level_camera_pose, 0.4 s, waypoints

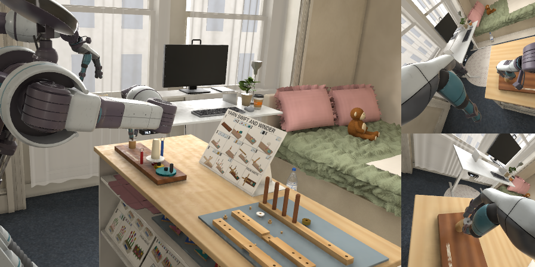R -301 655 2056, 0 100 -1, 7 1 100, 21, tips 21 38 154, 34 79 155, 9 81 155. L -501 374 2027, 0 100 0, -38 0 -93, 119, tips 21 14 152, 30 -130 154, 6 -130 154. Base. Camera 755, 2 29 96, 100 -7 0
R425664764500600499507501600021t500500500i500500500m500500500 L375593757500600500462500407119t500500500i500500500m500500500 B500500500

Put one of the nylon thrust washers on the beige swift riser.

R425667764500600499507501600006t500508498i499496499m500498499
